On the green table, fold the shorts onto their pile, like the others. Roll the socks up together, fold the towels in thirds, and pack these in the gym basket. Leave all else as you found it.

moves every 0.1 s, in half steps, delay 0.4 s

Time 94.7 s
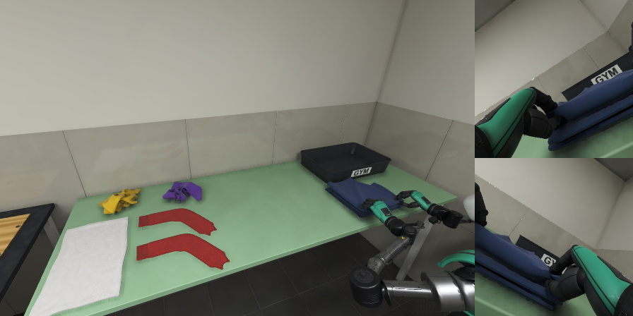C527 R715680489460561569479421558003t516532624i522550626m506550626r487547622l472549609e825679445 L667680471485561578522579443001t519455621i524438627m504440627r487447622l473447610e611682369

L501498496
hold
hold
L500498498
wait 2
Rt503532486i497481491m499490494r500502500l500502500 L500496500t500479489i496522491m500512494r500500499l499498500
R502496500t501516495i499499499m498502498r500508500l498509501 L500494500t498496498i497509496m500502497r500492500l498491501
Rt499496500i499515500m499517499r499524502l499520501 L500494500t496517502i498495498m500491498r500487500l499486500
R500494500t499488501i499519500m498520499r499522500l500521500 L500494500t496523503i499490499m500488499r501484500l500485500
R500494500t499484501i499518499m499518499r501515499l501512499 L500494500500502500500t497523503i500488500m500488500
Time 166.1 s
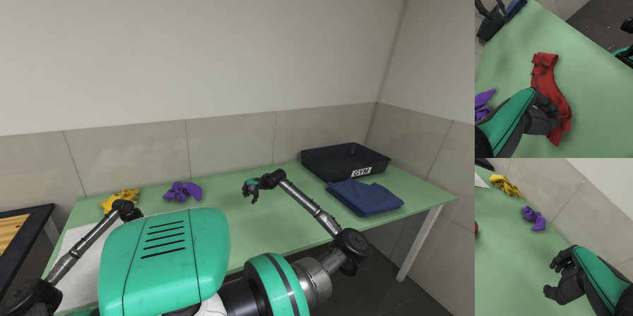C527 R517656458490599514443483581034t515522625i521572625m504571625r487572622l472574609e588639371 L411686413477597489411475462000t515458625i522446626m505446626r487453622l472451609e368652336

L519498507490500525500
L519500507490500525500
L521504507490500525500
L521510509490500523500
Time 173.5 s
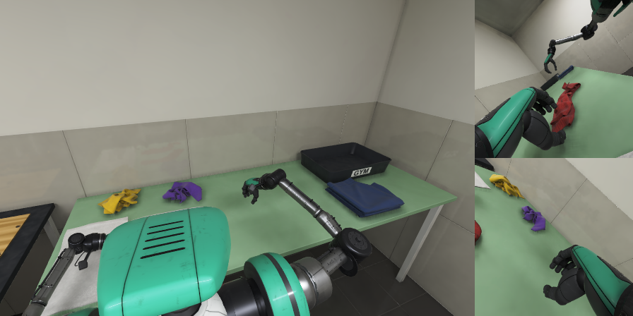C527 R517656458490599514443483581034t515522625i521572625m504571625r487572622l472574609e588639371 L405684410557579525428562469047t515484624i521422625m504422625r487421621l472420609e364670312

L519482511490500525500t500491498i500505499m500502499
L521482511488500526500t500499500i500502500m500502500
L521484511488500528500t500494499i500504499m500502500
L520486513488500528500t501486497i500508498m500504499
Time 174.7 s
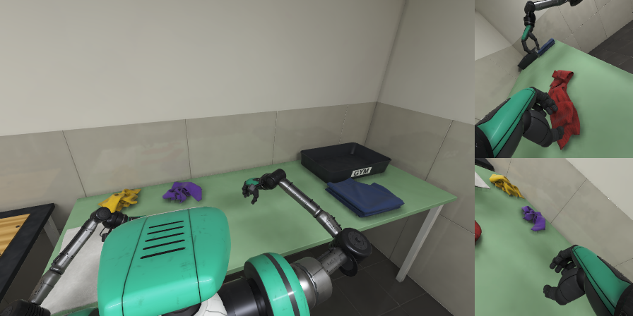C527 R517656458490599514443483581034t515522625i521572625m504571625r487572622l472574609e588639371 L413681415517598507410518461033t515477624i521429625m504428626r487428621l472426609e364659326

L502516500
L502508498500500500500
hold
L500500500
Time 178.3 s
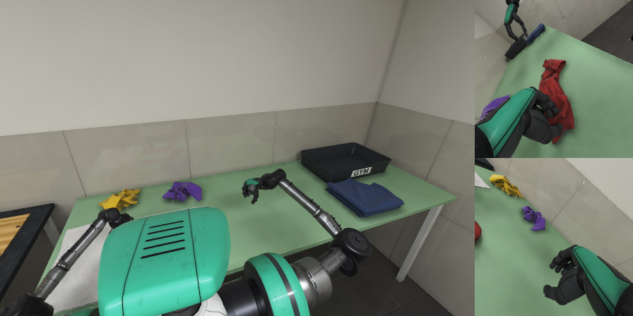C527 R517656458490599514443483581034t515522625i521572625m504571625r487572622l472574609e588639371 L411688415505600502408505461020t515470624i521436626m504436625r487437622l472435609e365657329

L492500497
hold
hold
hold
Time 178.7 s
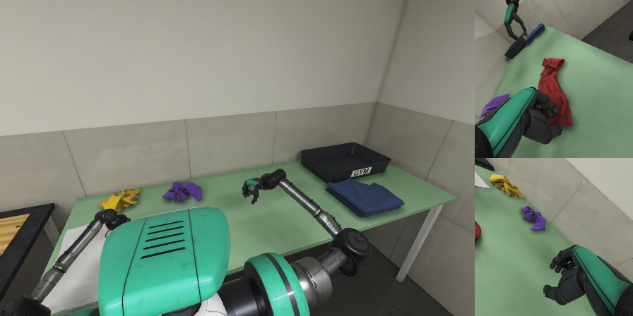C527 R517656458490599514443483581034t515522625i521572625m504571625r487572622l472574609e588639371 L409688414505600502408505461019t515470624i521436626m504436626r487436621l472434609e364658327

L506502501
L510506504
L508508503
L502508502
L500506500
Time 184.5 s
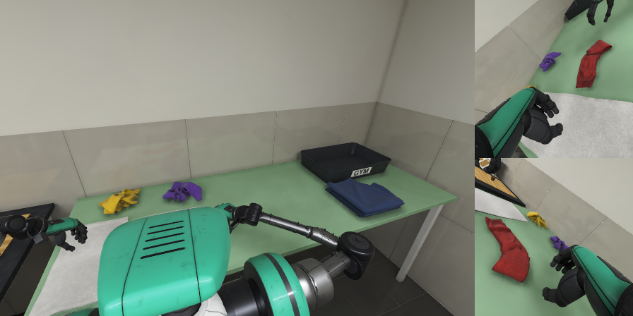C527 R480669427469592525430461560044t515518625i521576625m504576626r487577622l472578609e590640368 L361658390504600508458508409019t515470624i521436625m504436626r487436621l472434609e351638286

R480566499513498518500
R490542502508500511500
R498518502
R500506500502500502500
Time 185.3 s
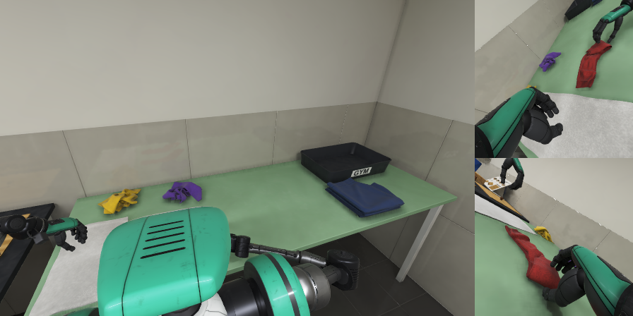C527 R465686419452581534434441547044t515518625i521577625m504576626r487577622l472578609e585658368 L361658390504600508458509409019t515470624i521436625m504436626r487436621l472434609e351638286

R497504504498502498500t500505500i500497500m500497500r500497500l500496500
R493508507499502496500t500507500i500495500m500495500r500495500l500494500
R489508508499500496500t500507500i500495500m500495500r500495500l500494500
R489506506497500495500t500506500i500495500m500494500r500495500l500494500
R491502507497500495500t500505500i500495500m500494500r500495500l500495500
R493502505497500495500t500505500i500495500m500494500r500495500l501495500
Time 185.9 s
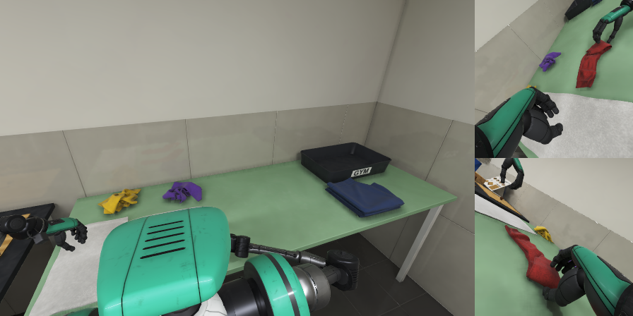C527 R464687419453581534434442548040t515520625i521575625m504575626r487575622l472576609e585658368 L361658390504600508458508409019t515470624i521436625m504436626r487436621l472434609e351638286

R495502503t500505500i500495500m500494500r500495500l501495500
R496502501t500505500i500495500m500494500r500495500l500495500
R498504502t500505500i500495500m500494500r500495500l500495500
R498504502t500505500i500495500m500494500r500495500l500495500
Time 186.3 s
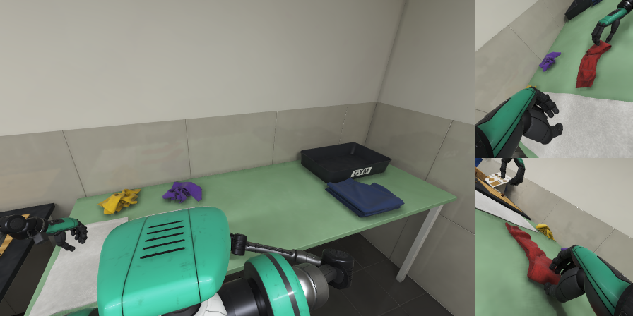C527 R462688421456583532432445549025t515528625i521568625m504567626r487568622l472568609e582660370 L361658390504600508458508409019t515470624i521436625m504436626r487436621l472434609e351638286

R500504500t500506500i500495500m500494500r500495500l500495500
R502504498t500506500i500494500m500494500r500495500l500495500
Rt500507499i500494500m500493499r500495500l500495500
R502502498t500508499i500493499m500492498r500495500l500495500
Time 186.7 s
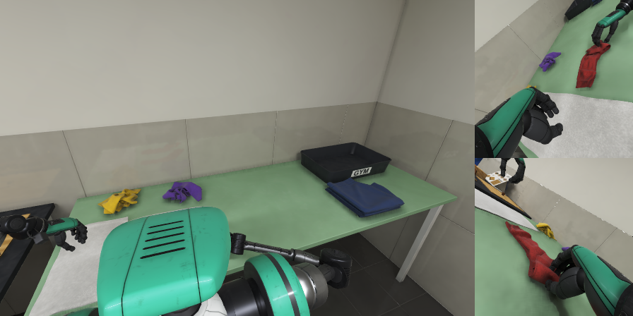C527 R462689421456584532432446549012t515533625i521562626m504560626r487562622l472562609e581661371 L361658390504600508458509409019t515470624i521436625m504436626r487436621l472434609e351638286

Rt500504499i500491499m501491498r500494500l500495500
Rt500505499i499493499m501496498r500494500l500495500
Rt501519493i498488495m501492496r500494500
Rt503534486i498482492m501488494
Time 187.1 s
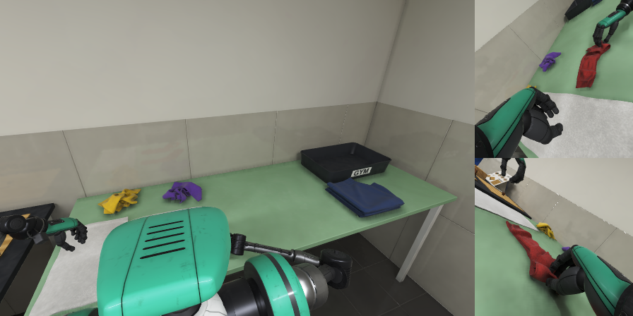C527 R462689421456584532432446549005t515537626i522558627m503556627r487556622l472555609e581661371 L361658390504600508458509409019t515470624i521436625m504436626r487436621l472434609e351638286

Rt505543478i498477489m501485493l501499500
Ri498477489
hold
hold
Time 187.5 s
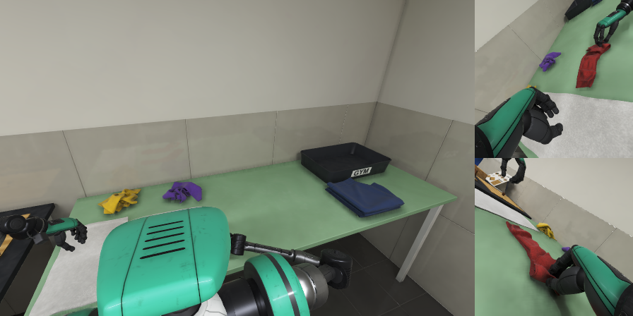C527 R462689421456584532432446549003t515537626i521555627m504554627r487550623l472550609e581661371 L361658390504600508458509409019t515470624i521436625m504436626r487436621l472434609e351638286

Ri497476489r501498499
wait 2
Rt504540479
R500500500498500498500
R495492503495498493500
R493480505492494487500t504540479
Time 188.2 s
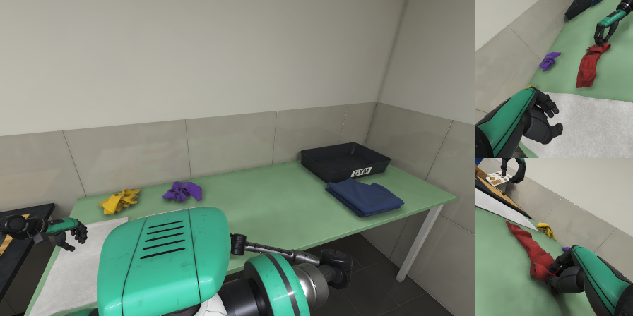C527 R462689421456584532432446549000t516540625i523556627m501553627r487548622l473549609e581661371 L361658390504600508458509409019t515470624i521436625m504436626r487436621l472434609e351638286

R489466508487490480500
R486458510484488475500
R482456509482486473500
R481460507484484471500
R479468507486482472500
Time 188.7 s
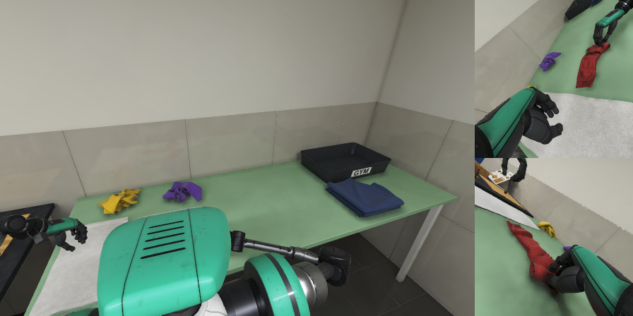C527 R461688422459587529429450549000t516540625i523556627m501553627r487548622l473549609e580659374 L361658390504600508458508409019t515470624i521436625m504436626r487436621l472434609e351638286

R479474507488480472500
R479478507488480472500
R476478508488480472500e434478546
R476480508488482472500
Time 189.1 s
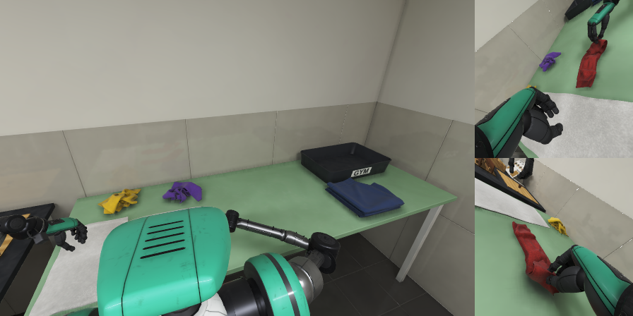C527 R459680423474595516417470547000t517540625i523556627m501552627r488547622l473549609e573654384 L361658390504600508458508409019t515470624i521436625m504436626r487436621l472434609e351638286

R474482508490482472500
R475484506490480472500t503540479i496475489
R473488506492480472500
R473492504494478473500t503540479
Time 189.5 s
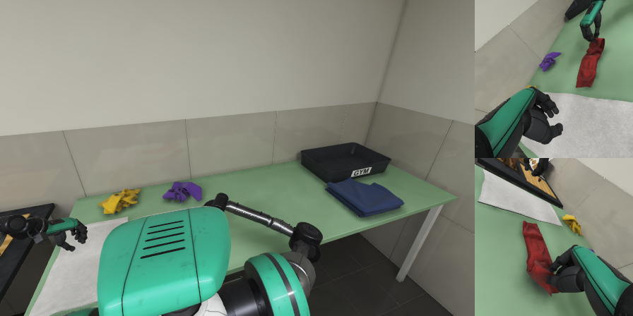C527 R455676424492600505407491536000t517540626i523557627m501551626r488547622l473549609e560652393 L361658390503600508458508409019t515470624i521436625m504436626r487436621l472434609e351638286

R473496502498478471500
R473496502498478471500
R471498502498478471500
R469500501498478473500
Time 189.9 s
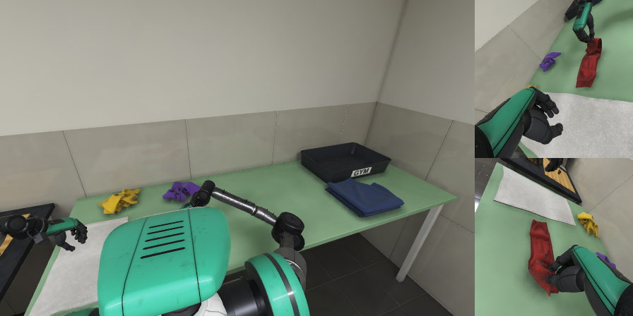C527 R451672426511599498403511523000t518542625i523558627m501551626r488547622l473549609e545647400 L361658390504600508458508409019t515470624i521436625m504436626r487436621l472434609e351638286

R473500502500480476500
R482500501499486482500
R490498500500492488500
hold
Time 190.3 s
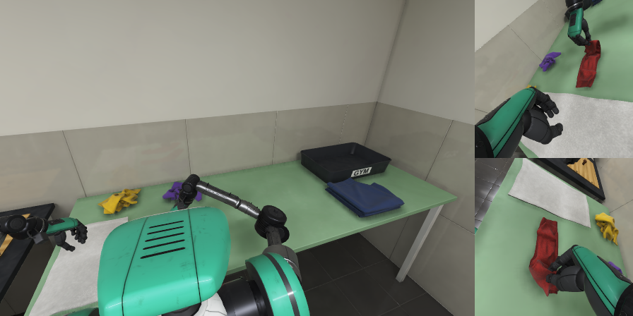C527 R446672426531595498405531508000t518543625i523559628m501550626r488547622l473549609e530642403 L361658390504600508458508409019t515470624i521436625m504436626r487436621l472434609e351638286

hold
hold
R494502497501496496500
R488506496502490490500
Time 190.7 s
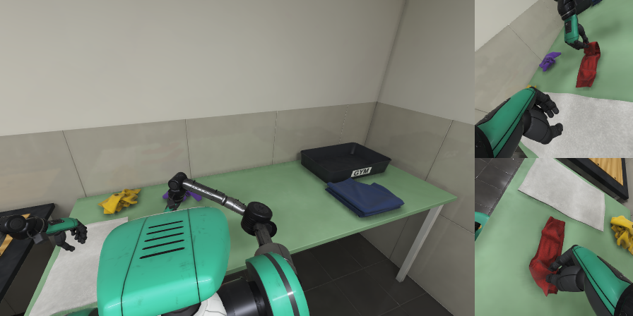C527 R442672427544590501410544497000t519543625i523559628m501550626r488547622l473549609e518638403 L360658390504600508458508409019t515470624i521436625m504436626r487436621l472434609e351638286

R479510495503484482500
R474514496504480476500
R473516494504478474500
R475516494506476477500i496472488
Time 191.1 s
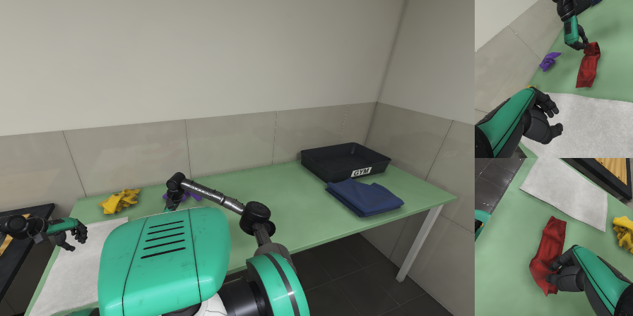C527 R441672427546589503411546495000t519543625i523559628m501550626r488547622l473549609e517638403 L361658390504600508458508409019t515470624i521436625m504436626r487436621l472434609e351638286

R475522494506478477500
R473530494508478477500
R475536492507482479500e441492473
R481536493507486481500e451490474
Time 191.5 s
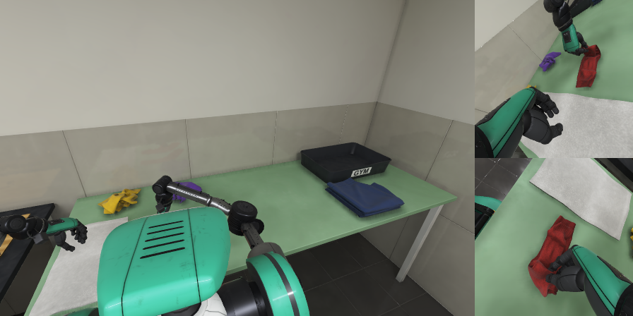C527 R437675426558580512421559485000t519543625i523559628m502550626r488547622l473549609e506636401 L360658390504600508458508409019t515470624i521436625m504436626r487436621l472434609e351638286

R488528496504492486500e469494481
R494520497503496492500
Rm503491495
hold
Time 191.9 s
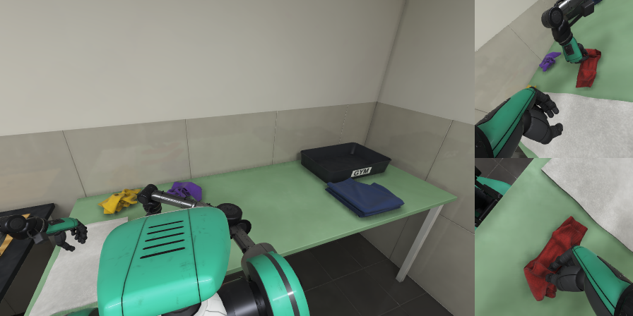C527 R432681425568570524434572477000t520543625i524559628m502548625r488547622l473549609e493634395 L360658390504600508458508409019t515470624i521436625m504436626r487436621l472434609e351638286

hold
R502500500
hold
hold
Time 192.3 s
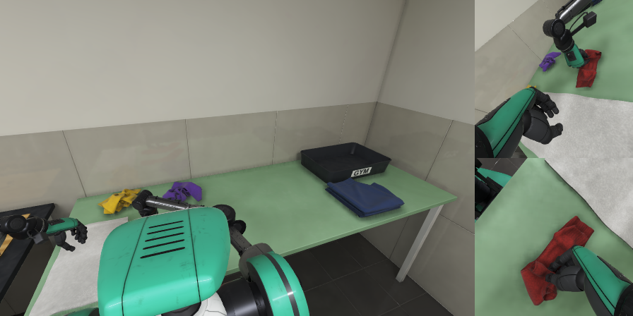C527 R431684425571566527439575477000t520543625i524559628m504548625r488547622l473549609e488634393 L361658390504600508458508409019t515470624i521436625m504436626r487436621l472434609e351638286

hold
hold
hold
R495500495
R487500492498502502500
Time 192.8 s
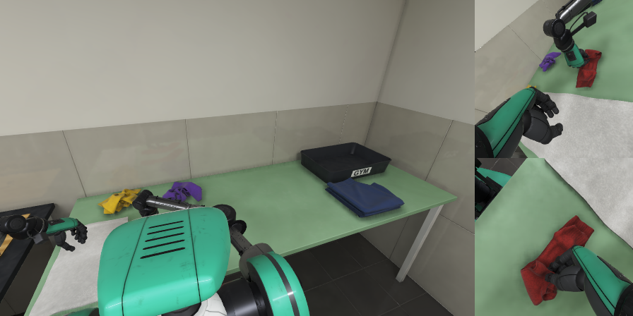C527 R431684425570566527438575477000t521543625i524559628m505549626r488547622l473549609e489634393 L361658390504600508458508409019t515470624i521436625m504436626r487436621l472434609e351638286

R483500491
R485500492500500502500
R491500495500500502500
hold
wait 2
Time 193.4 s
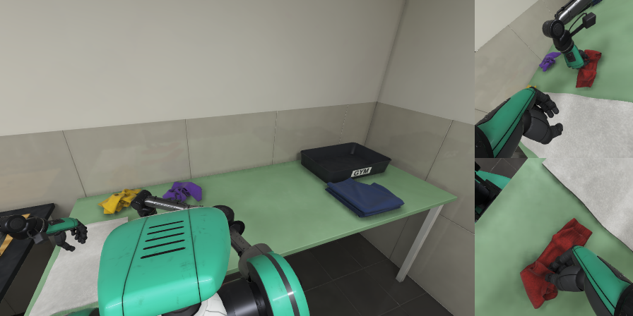C527 R429684424570567525438575477000t521543625i524559628m505549626r488547622l473549609e487634392 L361658390504600508458508409019t515470624i521436625m504436626r487436621l472434609e351638286

R500496500
R500494498502498500500t498529485i496478491m499495496r499504501l498504501
R500492498t496504496i497497497m499512500r499518502l497516502
R500494500499500504500t494479500i497514498m499525500r499527501l498525501
R498494500t494471500i497518499m500522501r500525499l501522499
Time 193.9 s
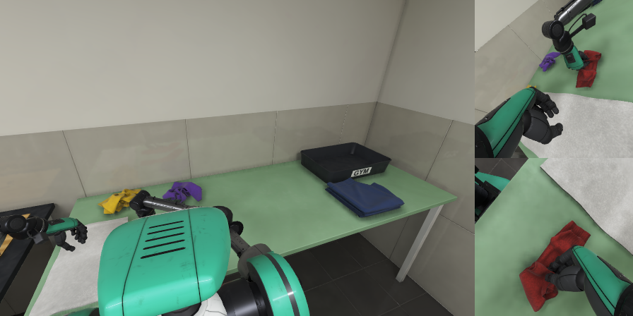C527 R428684424570567525437574477000t521543625i524559628m505549626r488547622l473549609e486634391 L361658390504600508458508409019t515470624i521436625m504436626r487436621l472434609e351638286

R498494500497500506500t497471499i497519498m501516499r501514498
R496492497t499487499i498509499m500509499r501506499l502508499
R496490497497500506500t500497500i499502500m500505500l501505499e506488503
R491484495496500510500i500499500r500501500
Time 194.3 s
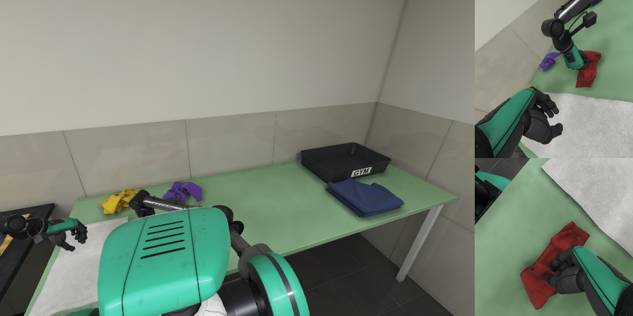C527 R428683423569568526436574477007t518540624i523562626m504561625r486564624l470565611e486634391 L361658390504600508458509409019t515470624i521436625m504436626r487436621l472434609e351638286

R488476496496500516500i500499500
R493468495493502521500t500501500
R498460498490504527500
R506458501489506533500
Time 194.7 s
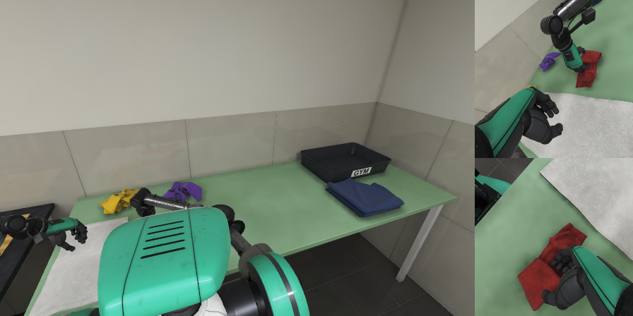C527 R427682423567570525434571475050t515514624i521579625m504578625r487578622l472580610e487633392 L361658390504600508458508409019t515470624i521436625m504436626r487436621l472434609e351638286

R516460504489508533500
R521464505489510533500
R522468503489510531500
R523472506489508531500
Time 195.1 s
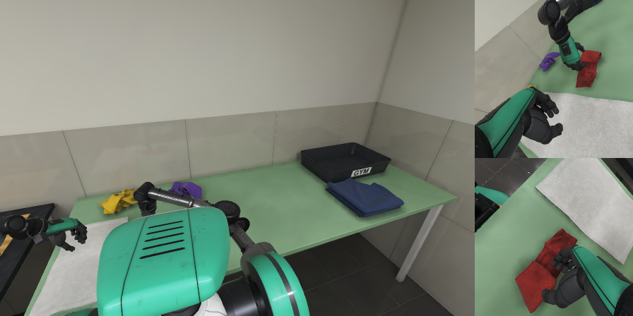C527 R425676422556580521424560473048t515515624i521578625m504579625r487579622l472581609e493631395 L360658390504600508458509409019t515470624i521436625m504436626r487436621l472434609e351638286

R527474506489508531500e574516516
R531480507491510533500e581520513
R533486507493512533500
R537492508493510531500
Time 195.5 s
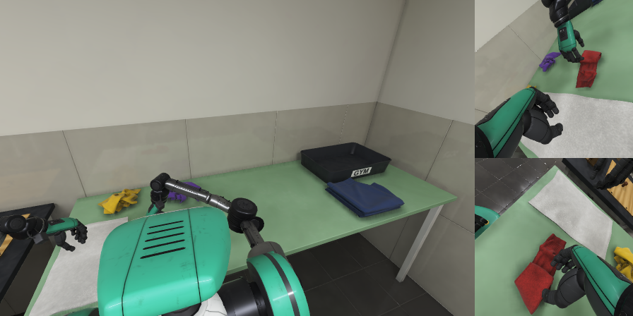C527 R428669423537592512411539475048t515515624i521578625m504579625r487579622l472581609e507633401 L361658390504600508458509409019t515470624i521436625m504436626r487436621l472434609e351638286

R539496508493510531500
R541498508493512531500
R543500507493512531500
R543500507495510532500
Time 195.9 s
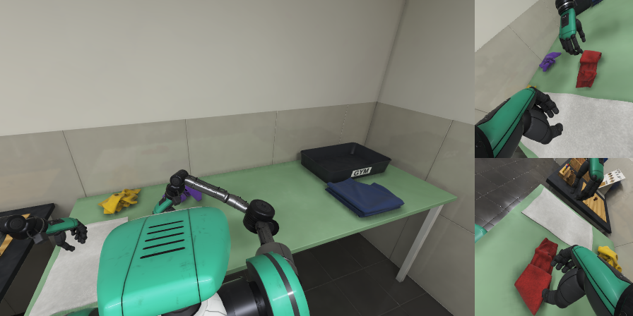C527 R433665424515599505404516479048t515515624i521578625m504579625r487579622l472581609e523637404 L361658390504600508458509409019t515470624i521436625m504436626r487436621l472434609e351638286

R541500508495510532500
R529500507494508523500
R518500503496506514500
R506500501499502506500
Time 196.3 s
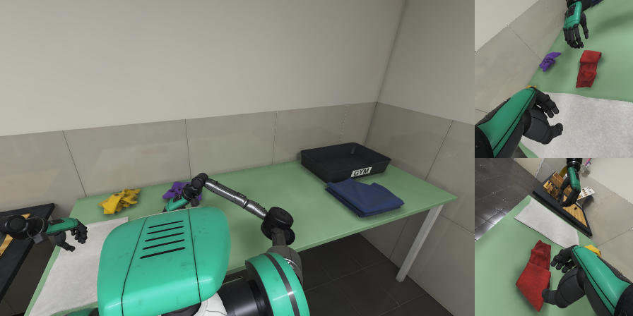C527 R440665425493600500401494487048t515515624i521578625m504579625r487579622l472581609e540645402 L361658390504600508458509409019t515470624i521436625m504436626r487436621l472434609e351638286

R502502500500500502500
hold
hold
hold
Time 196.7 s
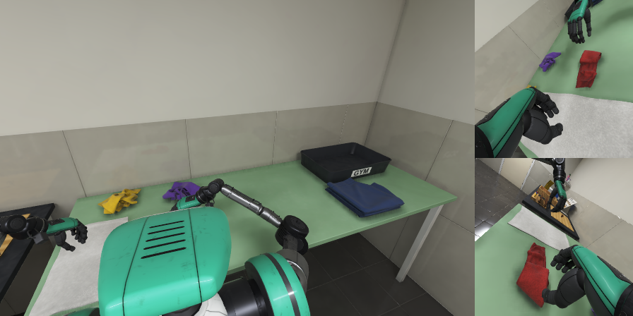C527 R446665426477597499403477493048t515515624i521578625m504579625r487579622l472581609e551650398 L361658390504600508458509409019t515470624i521436625m504436626r487436621l472434609e351638286

hold
R504498501 B500502500
R510498502 B500504500
R514500502 B501507500
R516500504 B501508500
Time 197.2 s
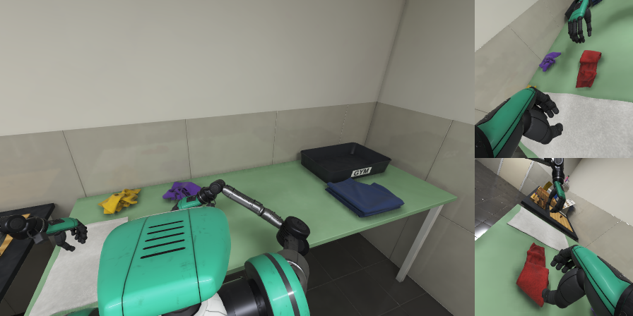C527 R446665426476597499403476493048t515515624i521578625m504579625r487579622l472581609e552650397 L361658390504600508458508409019t515470624i521436625m504436626r487436621l472434609e351638286

R519500507 B501510500
R523500508 B501512500
R527498506 B501514500
R527500506e521492493 B501515500
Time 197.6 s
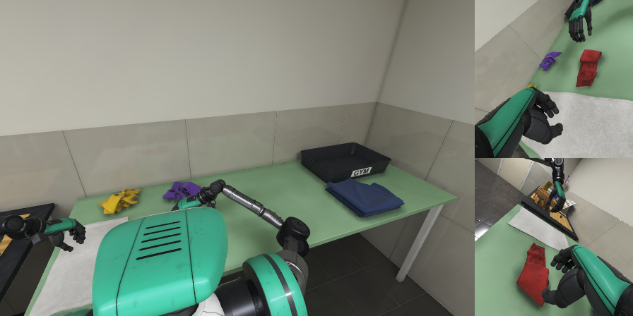C527 R446665426476597499403476493048t515515624i521578625m504579625r487579622l472581609e551650396 L359658389504600508458508409019t515470624i521436625m504436626r487436621l472434609e349638286

R529500507 B501516500
R533498509 B501517499
R533500509 B501517499
R531498509 B502517500
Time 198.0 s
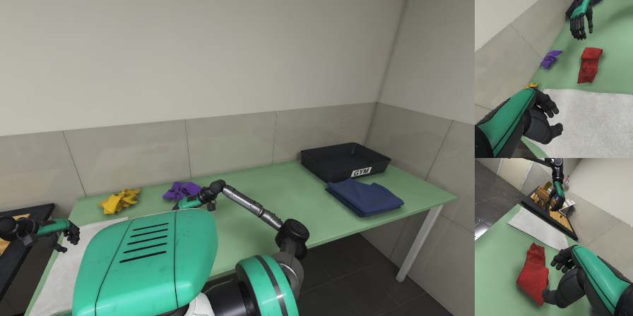C527 R446665427476597499403476493048t515515624i521578625m504579625r487579622l472581609e550650394 L354658388504600508458508409019t515470624i521436625m504436626r487436621l472434609e345638285

R531498509 B502516500
R531500509 B501516500
R531502509 B501515500
R529498507 B501515500
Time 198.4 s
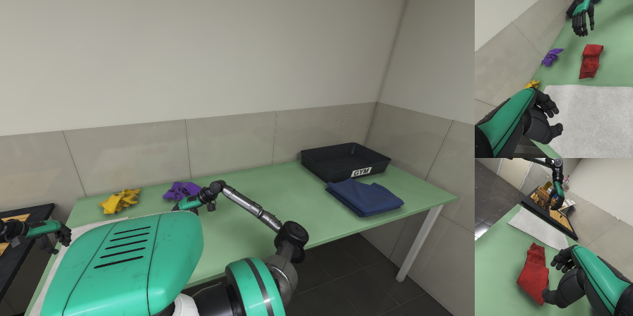C527 R446665426476597499403476493048t515515624i521578625m504579625r487579622l472581609e548649390 L348658386504600508458509410019t515470624i521436625m504436626r487436621l472434609e338638283

R523498508 B501513500
R521500507 B501511500
R517500505 B501509500
R516500504 B501508499
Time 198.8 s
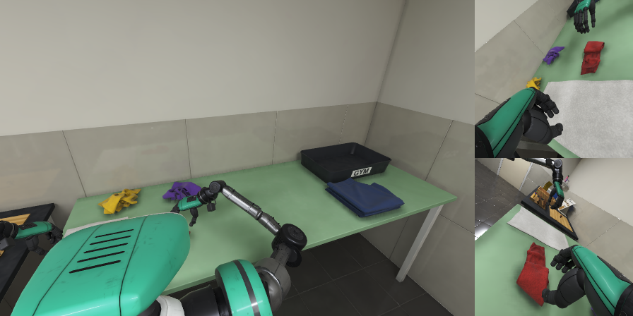C527 R446665426476597499403476493048t515515624i521578625m504579625r487579622l472581609e546649386 L341658384504600508458509410019t515470624i521436625m504436626r487436621l472434609e332638281

R510500502 B500506500
R506498501
hold
hold
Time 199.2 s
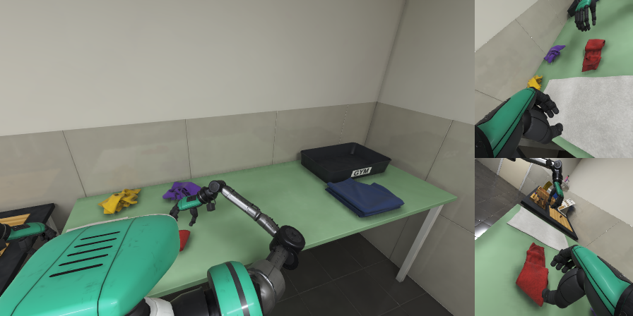C527 R446665427476597499403476493048t515515624i521578625m504579625r487579622l472581609e544649384 L337658383504600508458508410019t515470624i521436625m504436626r487436621l472434609e328638280

hold
hold
hold
hold
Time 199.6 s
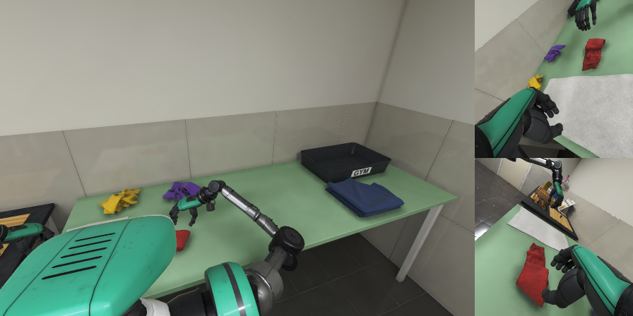C527 R446665426476597499403476493048t515515624i521578625m504579625r487579622l472581609e543649383 L336658383504600508458509410019t515470624i521436625m504436626r487436621l472434609e326638279

hold
R502508500499502506500t500495500i500505500m500505500r500505500l501503500
R506516499500504514500t500494500i500506500m500506500r500506500l500506500
R510526500499506522500
R510534500498508528500
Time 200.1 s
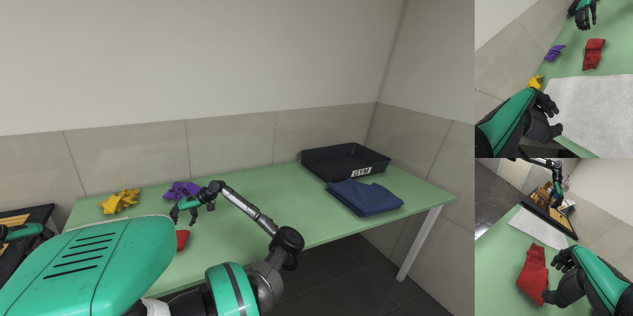C527 R446665426476597499403476493048t515515624i521578625m504579625r487579622l472581609e543649383 L336658383504600508458509410019t515470624i521436625m504436626r487436621l472434609e326638279

R508544501497508530500
R504552501498506528500
R496562499498502524500
R490566498499502520500
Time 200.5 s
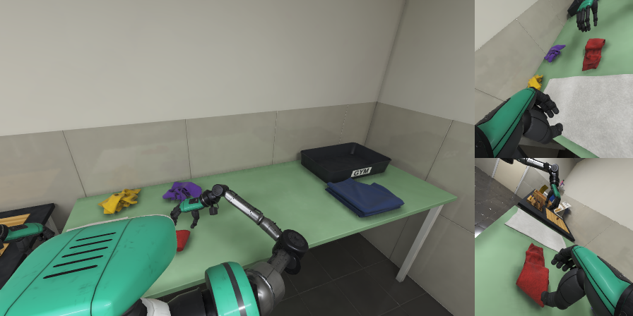C527 R447668426468595499405468495059t515510624i521584625m504584625r487584622l472586609e546651380 L336658383504600508458509410019t515470624i521436625m504436626r487436621l472434609e326638279

R488554500500500514500
R492534501501500508500
R496514499501500504500
hold
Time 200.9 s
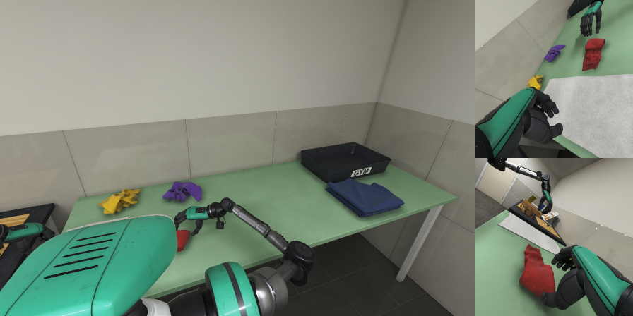C527 R447678427450587499413450499060t515509624i521584625m504584625r487585622l472587609e551657373 L336658383504600508458509410019t515470624i521436625m504436626r487436621l472434609e326638279

hold
hold
R496500497500500498500t500504500i500497500m500497500r500497500l500496500e501492504
R491502495499500496500t500506500i500495500m500495500r500495500l500494500
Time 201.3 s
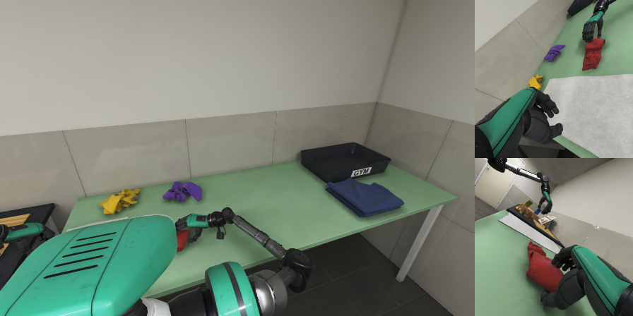C527 R445685427444583500417444499060t515509624i521584625m504584625r487585622l472587609e550662371 L336658383504600508458508410019t515470624i521436625m504436626r487436621l472434609e326638279

R489502492498498498500t500506500i500495500m500495500r500495500l500494500
R489502490500496500500t500505500i500495500m500495500r500495500l500494500
R491502491500494500500t500504500i500495500m500495500r500495500l500494500
R493504493t500504500i500495500m500495500r500494500l500494500
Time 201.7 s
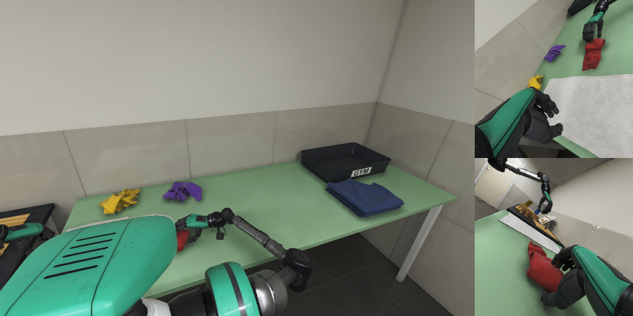C527 R444686426445583500417445499056t515511624i521582625m504583625r487583622l472584609e550662371 L336658383504600508458508410019t515470624i521436625m504436626r487436621l472434609e326638279

R492504497500496500500t500504500i500495500m500495500r500494500l500494500
R492504497500496500500t500504500i500495500m500495500r500494500l500494500
R492502497500494500500t500504500i500495500m500495500r500494500l500495500
R494502499500494500500t500504500i500495500m500495500r500494500l500495500
